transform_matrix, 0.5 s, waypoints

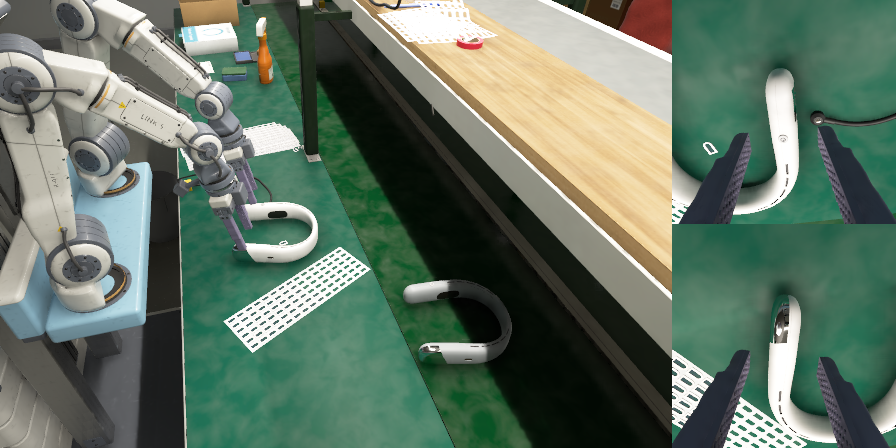R 581 -119 82, 20 1 -98, 33 94 8, 52. L 619 31 83, 21 -9 -97, 15 99 -6, 52. Camera 576 -911 766, 20 73 -65, 96 -26 0
right matrix: -0.923 0.329 0.198 0.581 0.338 0.941 0.010 -0.119 -0.183 0.076 -0.980 0.082; gripper: 0.052
left matrix: -0.967 0.152 0.207 0.619 0.135 0.986 -0.094 0.031 -0.218 -0.063 -0.974 0.083; gripper: 0.052

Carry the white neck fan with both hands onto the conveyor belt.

right matrix: -0.929 0.317 0.189 0.586 0.325 0.945 0.012 -0.120 -0.175 0.073 -0.982 0.047
left matrix: -0.970 0.141 0.199 0.624 0.125 0.988 -0.090 0.030 -0.210 -0.062 -0.976 0.048
